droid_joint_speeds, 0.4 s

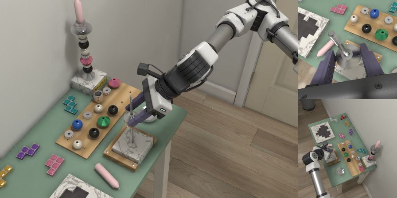R joints 45 93 -80 125 -117 69 55, 741 200 171, 59 36 -72, 52 -85 0, 43. Torso joints 562. Camera 447 782 977, 26 -61 -75, -92 -40 1

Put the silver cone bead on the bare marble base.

[0.02, -0.24, -0.35, 0.04, -0.42, -0.12, 0.08, 0.68, 0.000]
